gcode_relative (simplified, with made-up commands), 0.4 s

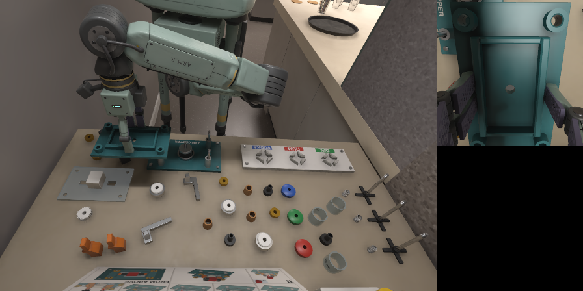R 573 -31 164, 1 0 -100, 97 23 1, 72. Base. Camera 929 219 571, -68 -6 -73, -19 98 9

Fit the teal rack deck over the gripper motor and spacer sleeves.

G91 G1 X-2.3 Y0.7 Z-8.7 A-0.4 B-0.2 C-0.6 S62.8
